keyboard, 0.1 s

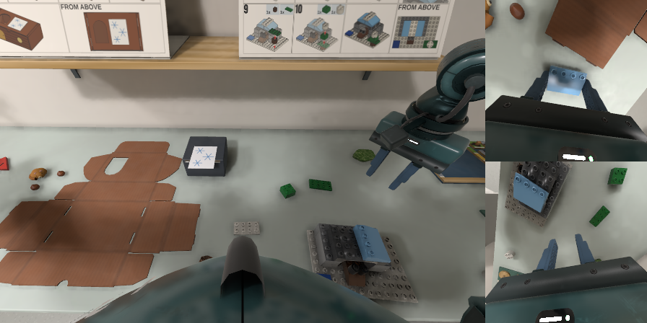R 290 297 247, 1 100 1, -63 0 78, 35. L -671 437 215, 27 96 7, 28 -1 -96, 63. Base. Head 0 46. Camera 454, 0 72 70, 100 0 0

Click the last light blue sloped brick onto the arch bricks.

L> r3 x10
